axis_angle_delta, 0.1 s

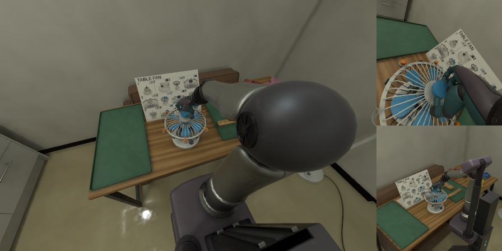R 452 11 215, 0 0 -100, 86 52 0, 23, tips 17 21 106, 17 73 107, 6 45 63, -10 42 56, -22 42 51. Base. Camera 13 131 707, 59 -18 -79, -30 -95 0

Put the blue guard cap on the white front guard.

position: 0.0 -0.1 -0.2; gripper: 0.8; thumb: 0.0 0.4 -0.1; index: 0.1 -0.6 -0.1; middle: 0.0 0.0 0.0; ring: 0.0 0.0 0.0; little: 0.1 -0.1 0.1
base: 0.0 0.0 0.0
